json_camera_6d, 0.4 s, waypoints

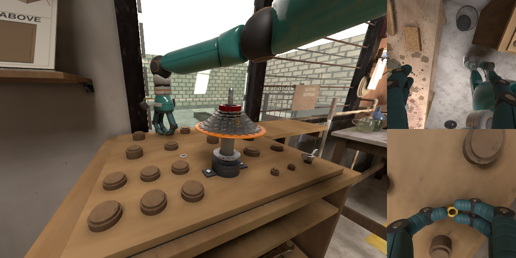R -106 23 507, 0 96 28, -71 -20 68, 8, tips 0 -14 129, 12 11 131, -12 11 131. L -419 -147 -147, 0 96 27, 87 -14 48, 126, tips 0 75 145, 12 -74 147, -12 -74 147. Base. Head -30 16. Camera 179, 0 -96 -27
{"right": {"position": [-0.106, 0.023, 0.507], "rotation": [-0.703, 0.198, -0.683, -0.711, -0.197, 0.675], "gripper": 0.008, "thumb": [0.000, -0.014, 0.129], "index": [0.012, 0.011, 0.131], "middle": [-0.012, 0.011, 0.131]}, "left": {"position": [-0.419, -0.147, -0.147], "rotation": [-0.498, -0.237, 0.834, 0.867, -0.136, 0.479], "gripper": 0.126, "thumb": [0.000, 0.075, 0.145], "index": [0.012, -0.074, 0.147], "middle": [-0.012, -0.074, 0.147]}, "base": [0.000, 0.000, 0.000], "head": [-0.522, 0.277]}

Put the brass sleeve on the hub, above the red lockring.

{"right": {"position": [-0.106, 0.005, 0.502], "rotation": [-0.703, 0.197, -0.683, -0.711, -0.197, 0.675], "gripper": 0.000, "thumb": [0.000, -0.012, 0.128], "index": [0.012, 0.009, 0.130], "middle": [-0.012, 0.009, 0.130]}, "left": {"position": [-0.419, -0.147, -0.147], "rotation": [-0.498, -0.237, 0.834, 0.867, -0.136, 0.479], "gripper": 0.126, "thumb": [0.000, 0.075, 0.145], "index": [0.012, -0.074, 0.147], "middle": [-0.012, -0.074, 0.147]}, "base": [0.000, 0.000, 0.000], "head": [-0.521, 0.277]}
